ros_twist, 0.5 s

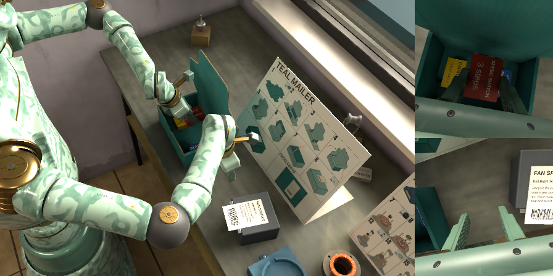R 539 -238 129, 16 1 -99, 0 -100 -1, 49. L 536 6 119, 51 2 -86, 1 -100 -1, 51. Base. Camera 215 -784 1116, 26 55 -80, 90 -43 0

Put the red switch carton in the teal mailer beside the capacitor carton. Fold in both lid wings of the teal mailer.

right_twist: {linear: {x: 0.000, y: 0.000, z: 0.000}, angular: {x: 0.00, y: 0.00, z: 0.00}}
right_gripper: {position: 0.049}
left_twist: {linear: {x: 0.024, y: 0.001, z: -0.150}, angular: {x: 0.02, y: -0.01, z: 0.02}}
left_gripper: {position: 0.047}
cmd_vel: {linear: {x: 0.000, y: 0.000}, angular: {z: 0.000}}
